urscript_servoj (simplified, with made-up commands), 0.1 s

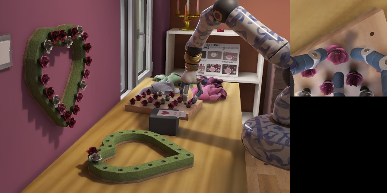R joints 17 49 -37 90 38 48 -87, 461 -362 69, 6 -6 -100, 95 32 4, 41, tips 0 -28 147, 25 14 147, -25 15 147. Torso joints 532. Base. Camera 305 1253 529, 21 -94 -27, -97 -22 1
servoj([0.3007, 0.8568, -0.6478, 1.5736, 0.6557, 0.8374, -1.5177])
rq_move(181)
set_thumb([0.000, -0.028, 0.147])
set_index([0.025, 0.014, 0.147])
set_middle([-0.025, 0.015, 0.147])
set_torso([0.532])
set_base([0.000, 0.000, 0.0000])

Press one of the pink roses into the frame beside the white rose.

servoj([0.3104, 0.8770, -0.6317, 1.5720, 0.6661, 0.8164, -1.5230])
rq_move(194)
set_thumb([0.000, -0.024, 0.145])
set_index([0.020, 0.012, 0.145])
set_middle([-0.019, 0.011, 0.145])
set_base([0.000, 0.000, 0.0002])
